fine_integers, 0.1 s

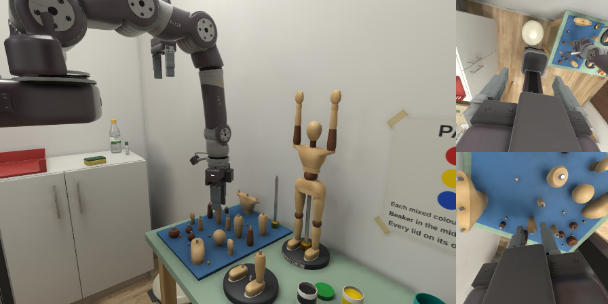R 443 -166 79, 0 0 -100, -83 -56 0, 35. L 401 104 490, 0 0 -100, 0 -100 0, 94. Base. Camera 24 -757 400, 60 77 -21, 79 -61 0
44263,-16567,7924,-27696,14812,-47,3490,40058,10413,49020,-31412,2,28,9400,0,0,0

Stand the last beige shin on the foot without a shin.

44256,-16553,5829,-27689,14806,-77,3490,40078,10389,49013,-31412,1,42,9400,-21,-12,0
